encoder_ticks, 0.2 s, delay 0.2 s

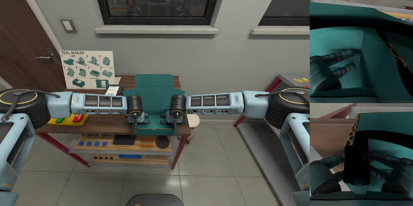R joints 92 31 -112 102 -111 65 169, 500 -98 754, 29 -2 -96, 1 100 -2, 26, tips 19 -21 109, 19 21 110, -19 21 109, -19 -21 109. L joints 90 29 -111 100 -113 70 172, 504 104 750, 29 9 -95, -7 100 7, 25, tips 19 21 110, 19 -20 105, -19 -21 109, -19 21 109. Torso joints 591. Base. Head 0 46. Camera 131 0 1292, 70 0 -72, 0 -100 0
3093,2395,769,3206,785,2791,3973,26,19,-21,109,19,21,110,-19,21,109,-19,-21,109,3074,2376,782,3184,766,2839,4002,25,19,21,110,19,-20,105,-19,-21,109,-19,21,109,591,0,0,2048,2049,2570

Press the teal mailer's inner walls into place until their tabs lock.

3089,2399,768,3209,772,2780,3980,26,19,-21,109,19,21,109,-19,21,109,-19,-21,108,3070,2378,778,3183,753,2829,4006,39,19,21,109,19,-38,116,-19,-21,109,-19,21,108,590,0,0,2048,2050,2571
